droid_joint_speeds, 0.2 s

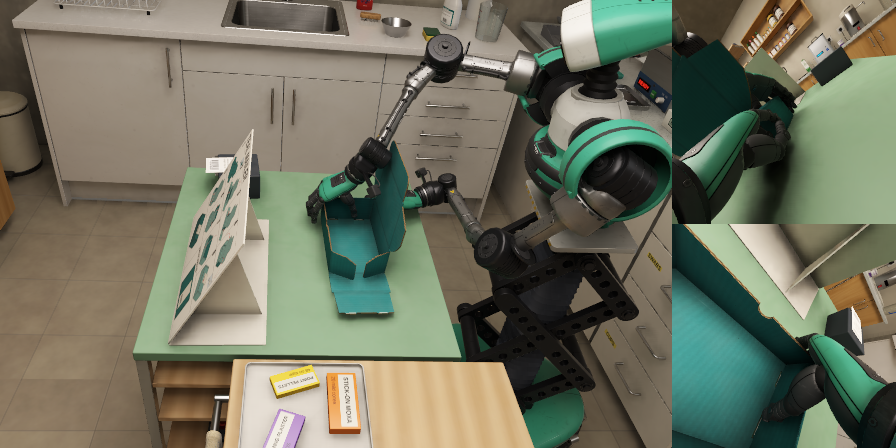R joints 102 17 -122 84 62 -56 70, 566 -45 825, -8 -22 -97, 98 17 -12, 91, tips 15 -7 124, 21 99 125, 4 99 125, -13 99 122, -28 99 105. L joints 35 -5 -81 77 -47 -99 96, 460 -91 795, 58 23 -78, -73 -28 -62, 0, tips 33 -78 94, 21 -113 120, 5 -41 66, -10 -37 59, -22 -37 54. Torso joints 256. Base. Camera 572 1133 1683, -1 -80 -60, -99 -5 9

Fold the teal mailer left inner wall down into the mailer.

[0.00, 0.00, 0.00, 0.00, 0.00, 0.00, 0.00, 0.05, -0.008, 0.001, -0.001, 0.000, 0.000, 0.000, 0.000, 0.000, 0.000, 0.000, 0.000, 0.000, 0.000, 0.000, 0.000, 0.03, 0.00, -0.03, 0.00, 0.04, -0.02, 0.02, 1.00, 0.000, 0.000, 0.000, 0.008, 0.005, 0.006, 0.000, 0.000, 0.000, 0.000, 0.000, 0.000, 0.000, 0.000, 0.000, 0.000, 0.000, 0.000, 0.00]
